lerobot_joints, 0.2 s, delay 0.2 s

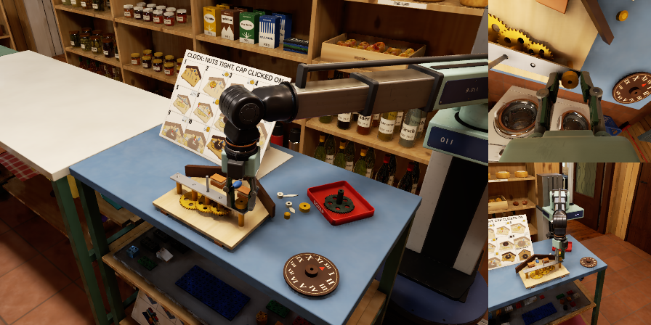R joints 27 95 169 169 0 -95 132, 759 -359 91, 0 0 -100, -37 93 0, 35. Torso joints 584. Base. Camera 1303 66 621, -67 -52 -53, -61 79 0
{"j1.pos": 26.8, "j2.pos": 94.6, "j3.pos": 168.6, "j4.pos": 168.6, "j5.pos": 0.0, "j6.pos": -94.5, "j7.pos": 131.6, "grip.pos": 37, "t1.pos": 584.4, "forward.pos": 0.0, "left.pos": 0.0, "turn_left.pos": 0.0}

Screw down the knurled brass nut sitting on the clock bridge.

{"j1.pos": 26.8, "j2.pos": 94.6, "j3.pos": 168.5, "j4.pos": 168.5, "j5.pos": 0.0, "j6.pos": -94.5, "j7.pos": 68.3, "grip.pos": 37, "t1.pos": 584.4, "forward.pos": 0.0, "left.pos": 0.0, "turn_left.pos": 0.0}
